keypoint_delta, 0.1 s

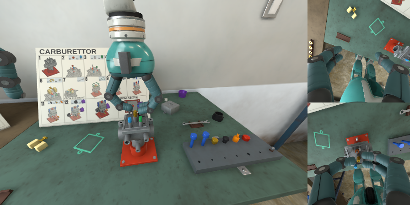R -43 139 210, 0 100 1, 100 0 -2, 13, tips 0 -15 129, 12 14 131, -12 15 131. L -272 62 132, 0 100 1, 88 0 48, 80, tips 0 49 146, 12 -48 146, -12 -48 146. Base. Head -9 29. Camera 281, 0 48 88, 100 0 0

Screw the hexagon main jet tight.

R497500500499500483500500518t500500500i500500499m500500500 L500500500504500502496500498t500500500i500500500m500500500 B500500500 E501500
